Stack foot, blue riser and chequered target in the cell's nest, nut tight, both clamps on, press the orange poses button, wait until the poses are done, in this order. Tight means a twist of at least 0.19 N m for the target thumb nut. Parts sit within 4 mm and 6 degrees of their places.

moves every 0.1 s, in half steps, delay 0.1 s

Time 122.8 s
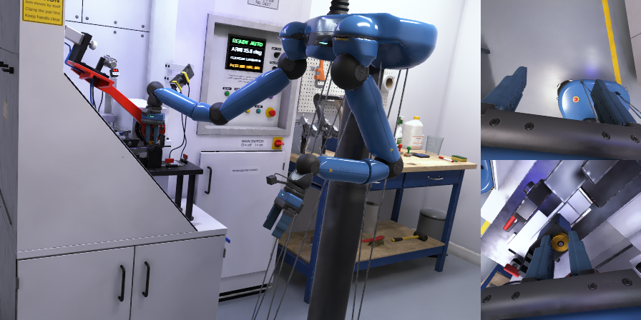C512 R413603759500600500404500528025e487559732 L539628583462590481482512598094e635573628

R500500500500616500500
R500500500500608500510
R500500500500568500500
hold
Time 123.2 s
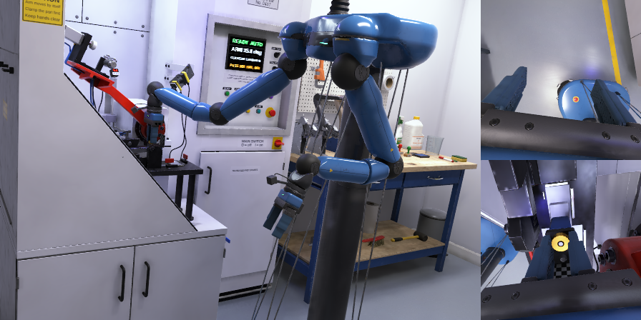C512 R413603759500600500454500589025e487559732 L540628583462590481482512598094e635573628

hold
hold
hold
R502498500500450498500
R502498500500400498500
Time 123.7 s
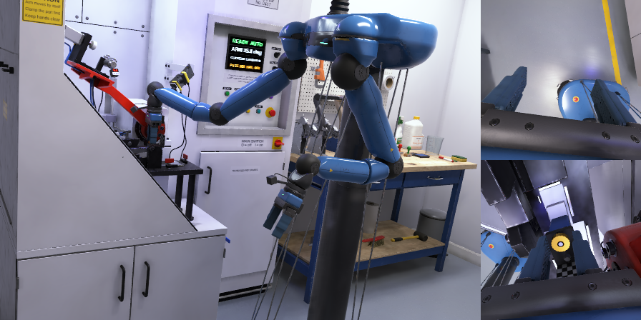C512 R413603759500600500453500588035e486559732 L540628583462590481482512598094e635573628

R500500500500386500500
R500500500500384500500
R502500500500382500500
R502498500500384500500
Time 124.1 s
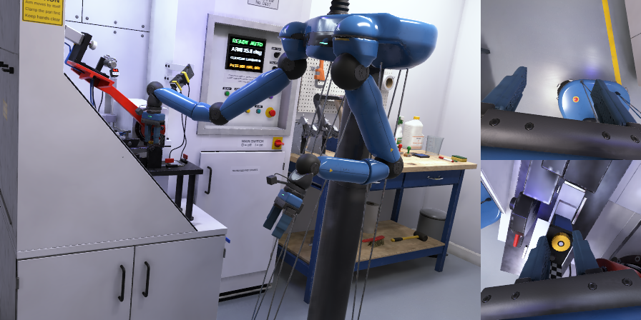C512 R413603759500600500402500520035e487559732 L539628583462590481482512598094e635573628

R500500500500384500500
R500498500500382500500
R500498500500384498500
R500500500500384498500
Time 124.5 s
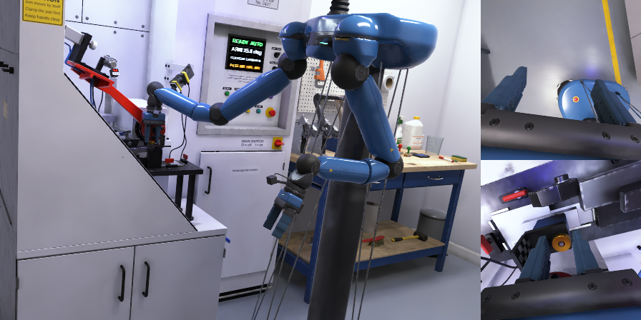C512 R413603759500600501423500437035e487559732 L540628583462590481482512598094e635573628

R500500500498382500500
R500500500498384500500
R500500500500384500500
R500498500500384500500
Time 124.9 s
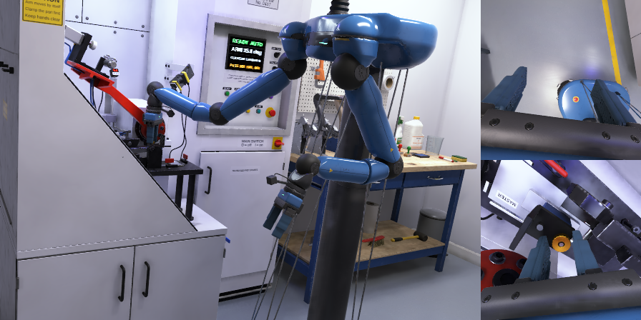C512 R413603759500600500501500400035e486559732 L539628583462590481482512598094e635573628

R502500500500384500500
R500500500500382500500
R500500500500382500500
R500498500500384500500
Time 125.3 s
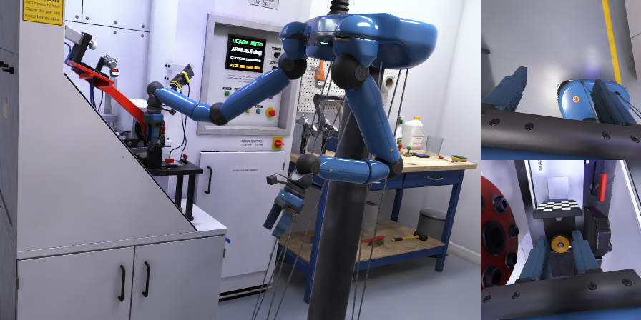C512 R413603759500600500579500438035e487559732 L540628583462590481482512598094e635573628

R500500500500384500500
R500500500500384500500
R500498500500384500500
R500498500500392500466
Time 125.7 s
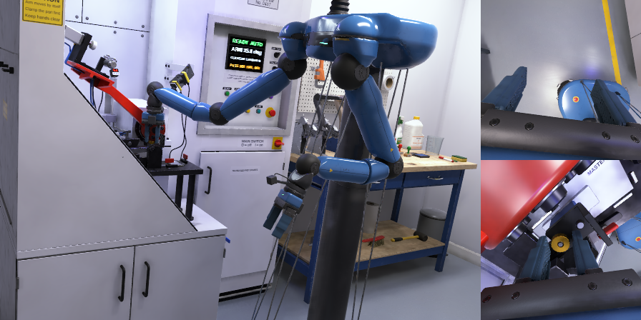C512 R413603759500600500599500512035e487559732 L540628583462590481482512598094e635573628

R500500500500432500500
R502500500
hold
R500500500500500500500
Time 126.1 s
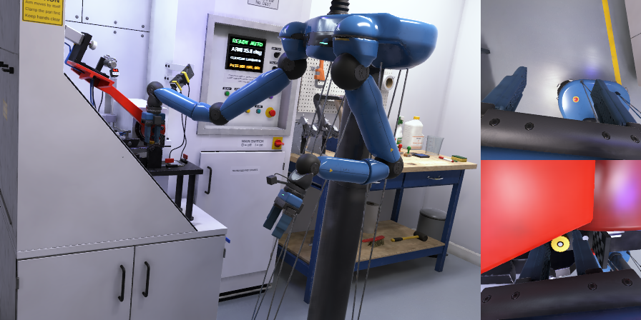C512 R413603759500600500580500560028e487559732 L539628583462590481482512598094e635573628

hold
R500500500500508500500
R500500500500550500500
R500500500500594500500
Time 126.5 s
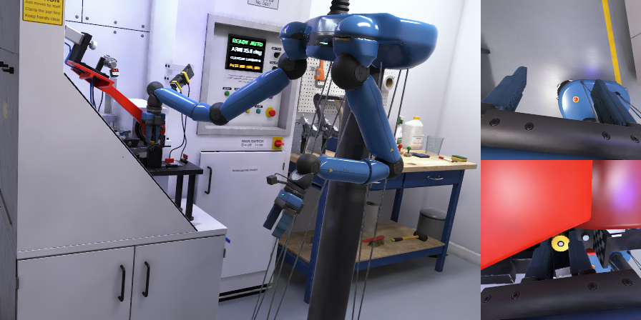C512 R413603759500600500585500553025e487559732 L540628583462590481482512598094e635573628

R500500500500614500500
R500500500500616500500
R500500500500616500500
R500500500500616500500
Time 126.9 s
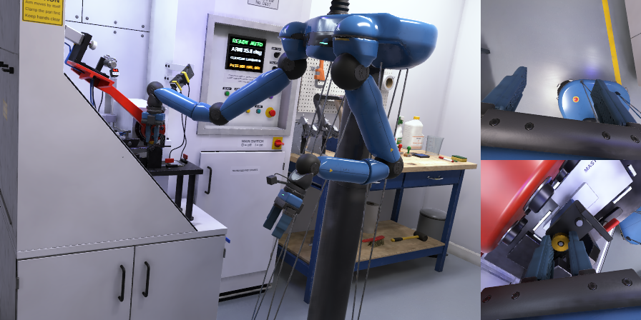C512 R413603759500600500598500482025e487559732 L540628583462590481482512598094e635573628

R502500500500616500500
R502500500500618500500
R502500500502618500500
R502500500502616500500
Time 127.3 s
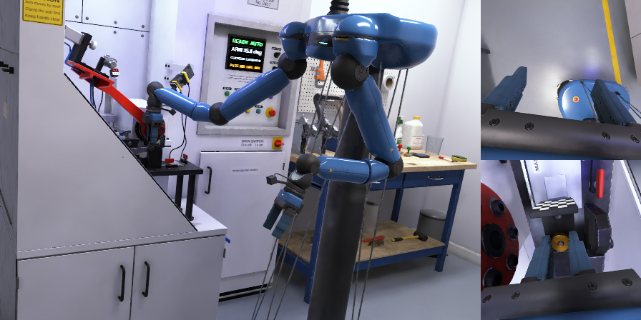C512 R413603759500600500548500412025e487559732 L539628583462590481482512598094e635573628

R502500500500616500500
R502500500500616500500
R502500500502616500500
R502500500502618500500
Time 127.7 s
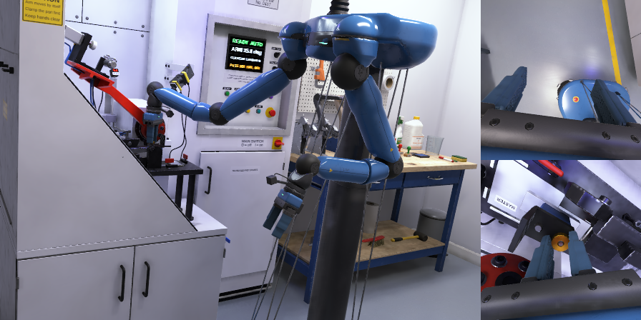C512 R413603759500600500462500408025e487559732 L539628583462590481482512598094e635573628

R502500500500618500500
R502500500500616500500
R502500498500616500500
R502500498500618500500
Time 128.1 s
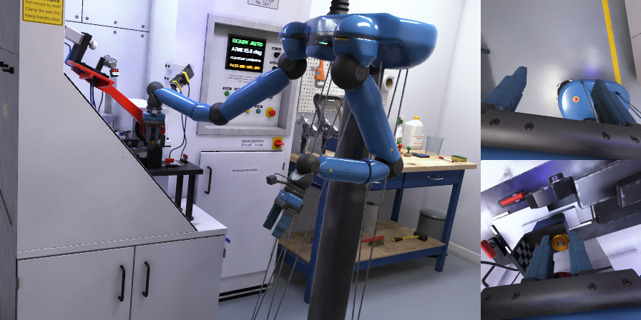C512 R413603759500600500401500483025e487559732 L539628583462590481482512598094e635573628

R500500498500618500500
R500500498500616500500
R500500500500616500500
R500500500500608500510
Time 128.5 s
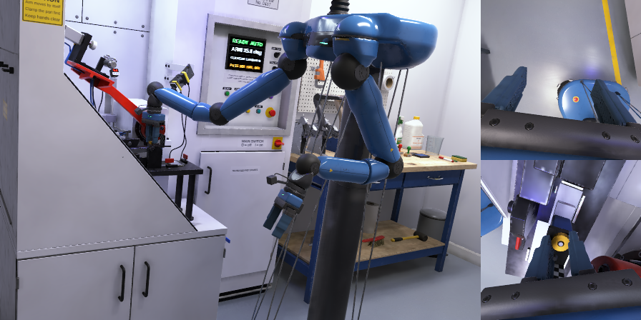C512 R413603759500600500425500567025e487559732 L540628583462590481482512598094e635573628

R500500500500568500509
hold
hold
hold
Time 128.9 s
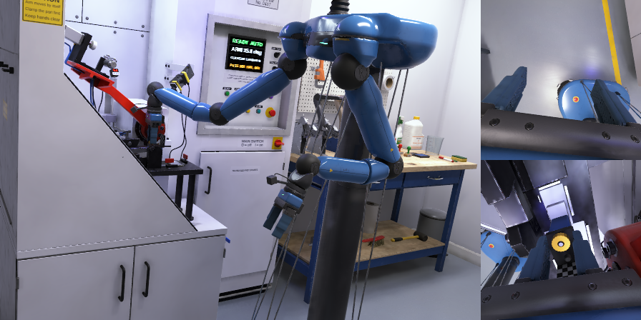C512 R413603759500600500458500591034e487559732 L540628583462590481482512598094e635573628

hold
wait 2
R500498498500452500500
R500498498500402500500
R500498500500384500500
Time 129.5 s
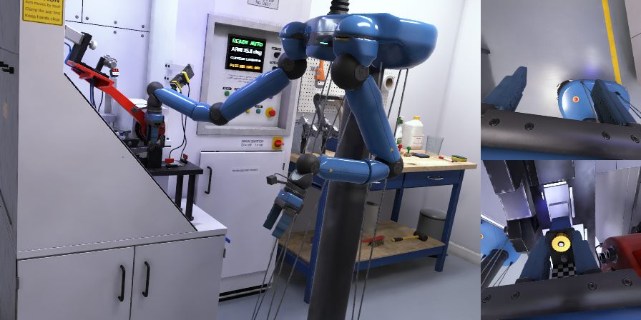C512 R413603759500600500428500570034e487559732 L540628583462590481482512598094e635573628

R502500500500384500500
R502500500500384500500
R500500500500384500500
R500498500500382500500
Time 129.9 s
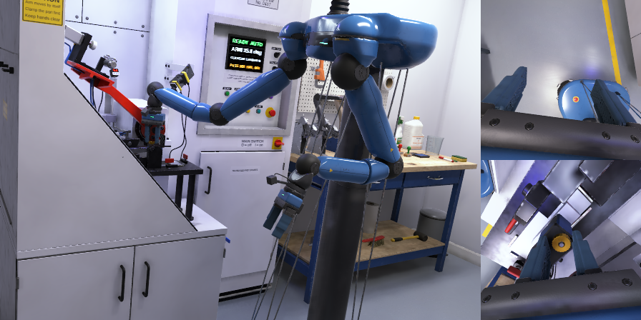C512 R413603759500600500401500488034e487559732 L540628583462590481482512598094e635573628

R500498500500382500500
R500500500500384498500
R500500500500384498500
R500498500500384500500
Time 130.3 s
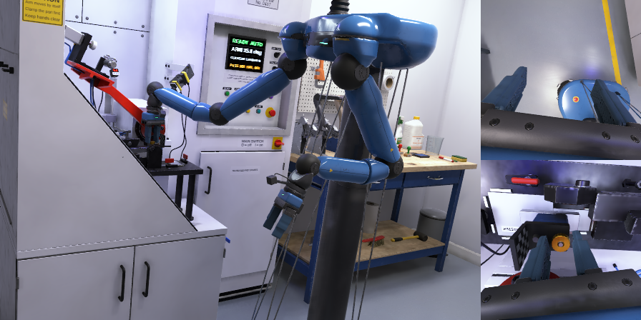C512 R413603759500600500448500415034e486559732 L540628583462590481482512598094e635573628

R500500500500384500500
R500500500500384500500
R500498500500384500500
R502500500500384500500
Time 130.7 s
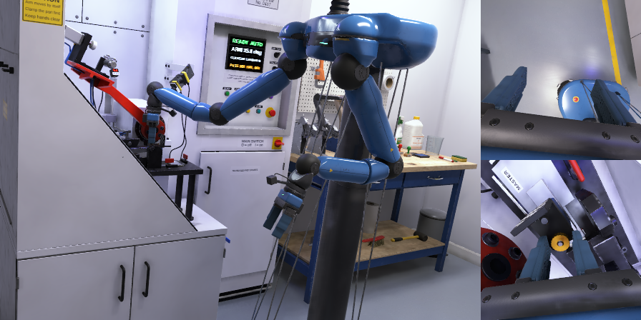C512 R413603759500600500523500403034e487559732 L540628583462590481482512598094e635573628

R502500500500382500500
R500500500500382500500
R500498500500384498500
R500498500500384498500
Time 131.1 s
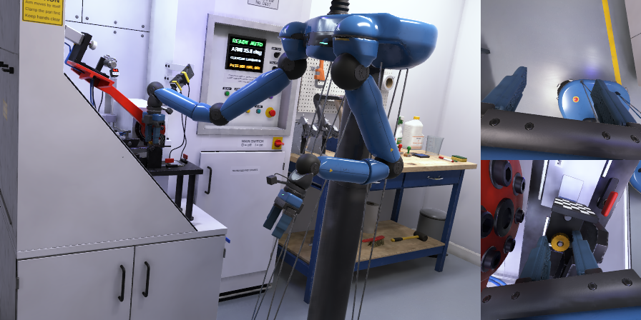C512 R413603759500600500594500467034e487559732 L540628583462590481482512598094e635573628

R500500500500384500500
R500500500500384500500
R500500500500392500466
R500498500500432500500
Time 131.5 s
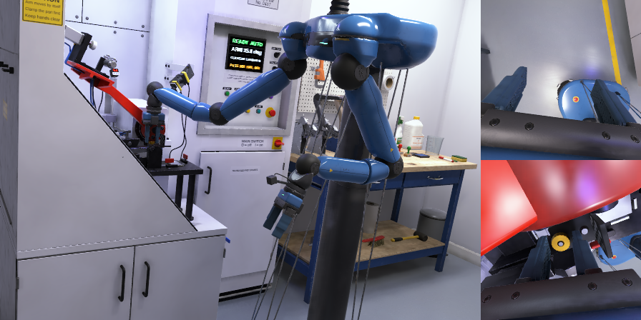C512 R413603759500600501586499551034e486559732 L540628583462590481482512598094e635573628

hold
hold
R500500500
hold
R500500500500508500500
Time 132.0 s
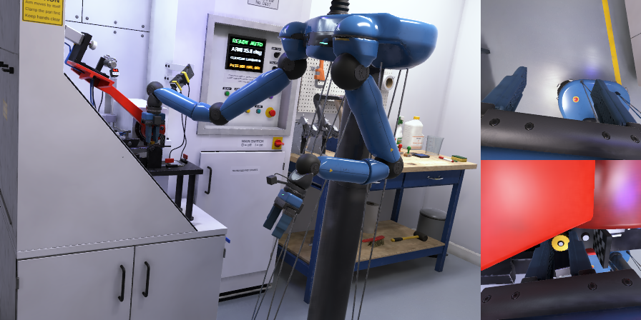C512 R413603759500600501581499559025e486559732 L540628583462590481482512598094e635573628

R500500500500550500500
R500500500500594502500
R500500500500612502500
R500500500500616500500
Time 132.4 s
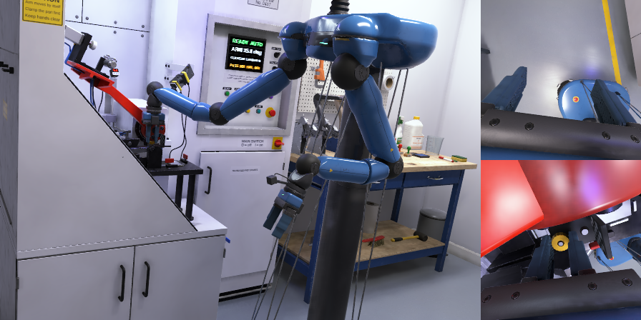C512 R413603759500600501599500515025e486559732 L539628583462590481482512598094e635573628

R500500500500616500500
R500500500500616502500
R502500500500616502500
R502500500500618500500
